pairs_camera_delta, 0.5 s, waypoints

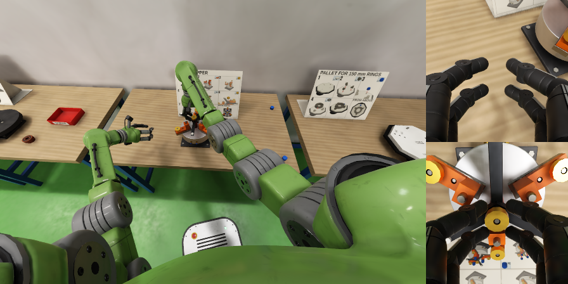R -104 -138 777, 0 56 83, -100 -4 2, 20, tips 18 -18 146, 18 18 147, -18 18 147, -18 -18 147. L -349 -60 764, 33 -22 92, 90 35 -24, 19, tips 18 18 147, 18 -18 147, -18 -18 147, -18 18 146. Base. Camera 743, 0 -56 -83

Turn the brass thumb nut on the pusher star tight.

R: position x=+0 y=+1 z=+2 grip=-13 thumb thumb_x=+0 thumb_y=+6 thumb_z=+1 index index_x=+0 index_y=-8 index_z=+0 middle middle_x=+0 middle_y=-7 middle_z=+0 ring ring_x=+0 ring_y=+7 ring_z=+0 | L: position x=+0 y=+0 z=+0 rotation rx=+0.0 ry=-0.1 rz=+0.0 grip=+1 index index_x=+0 index_y=+0 index_z=+0 middle middle_x=+0 middle_y=+0 middle_z=+0 ring ring_x=+0 ring_y=+0 ring_z=+0 | base forward=+0 left=+0 turn_left=+0.0
